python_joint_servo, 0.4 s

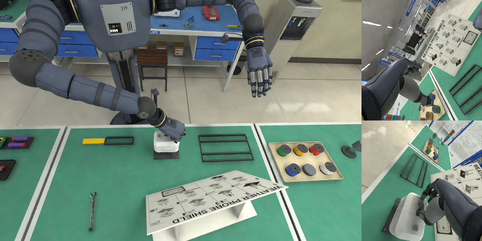R joints 87 16 -111 80 87 -31 7, 576 49 136, 0 0 -100, 50 87 0, 0, tips 18 34 107, 19 55 109, 7 45 63, -10 43 56, -22 42 51. L joints 108 74 -106 105 77 -34 0, 611 347 346, 42 10 -90, -77 56 -30, 92, tips 15 6 124, 21 -101 125, 4 -100 126, -12 -101 122, -27 -97 106. Torso joints 768. Camera 900 -137 763, -50 32 -80, 45 89 8
right.servo_j([1.526, 0.280, -1.943, 1.394, 1.514, -0.541, 0.124])
right.gripper.move(0.000)
right.move_thumb(0.018, 0.034, 0.107)
right.move_index(0.019, 0.055, 0.109)
right.move_middle(0.007, 0.045, 0.063)
right.move_ring(-0.010, 0.043, 0.056)
right.move_little(-0.022, 0.042, 0.051)
left.servo_j([1.880, 1.289, -1.855, 1.826, 1.338, -0.597, 0.005])
left.gripper.move(0.092)
left.move_thumb(0.015, 0.006, 0.124)
left.move_index(0.021, -0.101, 0.125)
left.move_middle(0.004, -0.100, 0.126)
left.move_ring(-0.012, -0.101, 0.122)
left.move_little(-0.027, -0.097, 0.106)
torso.move(0.768)

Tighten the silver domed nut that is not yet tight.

right.servo_j([1.577, 0.260, -2.001, 1.502, 1.085, -0.626, 0.853])
right.gripper.move(0.001)
right.move_thumb(0.019, 0.050, 0.097)
right.move_index(0.022, 0.039, 0.098)
right.move_middle(0.007, 0.044, 0.063)
right.move_little(-0.021, 0.041, 0.052)
left.servo_j([1.888, 1.290, -1.851, 1.825, 1.348, -0.606, -0.002])
left.gripper.move(0.091)
left.move_ring(-0.012, -0.100, 0.121)
left.move_little(-0.028, -0.100, 0.105)
torso.move(0.764)
